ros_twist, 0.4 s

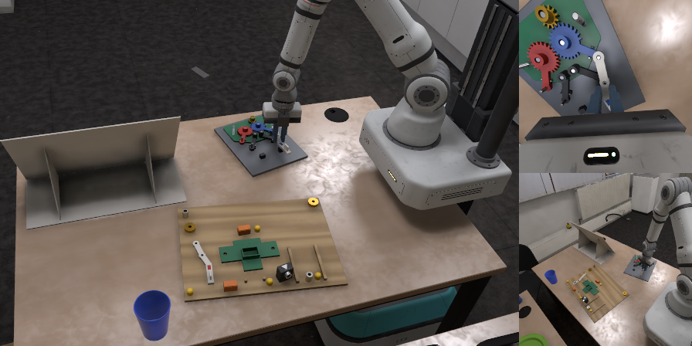R 381 -201 45, 0 0 -100, -98 19 0, 13. Base. Camera 895 994 1076, -27 -69 -67, -95 30 6

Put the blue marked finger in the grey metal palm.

twist: {linear: {x: 0.000, y: 0.001, z: -0.013}, angular: {x: 0.00, y: 0.00, z: 0.00}}
gripper: {position: 0.000}
cmd_vel: {linear: {x: 0.000, y: 0.000}, angular: {z: 0.000}}
